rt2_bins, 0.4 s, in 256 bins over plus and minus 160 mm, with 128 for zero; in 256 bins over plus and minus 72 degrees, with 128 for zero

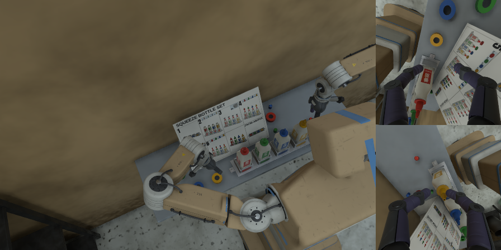R 321 -181 1027, 0 2 -100, -87 50 1, 28, tips 0 -22 146, 0 22 147. L 322 296 969, 5 -21 -98, 92 40 -4, 57, tips 0 37 146, 0 -37 147. Base. Camera -113 416 2286, 45 -7 -89, -40 -91 -13

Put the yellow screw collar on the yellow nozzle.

0 135 63 147 127 127 128 199 128 128 128 128 128 128 122 123 64 108 117 118 138 128 128 128 128 128 128 128 128 128
